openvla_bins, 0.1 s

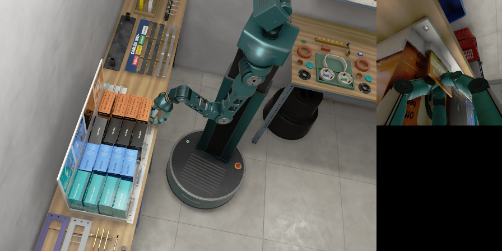R -172 -23 1790, -51 73 46, 47 68 -56, 0, tips 0 -6 152, 10 6 152, -6 4 152. Base. Camera 1594, 15 -50 -85

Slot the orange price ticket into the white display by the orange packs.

128 128 129 133 129 128 1 128 128 128 128 128 128 128 128 128 128 128 128
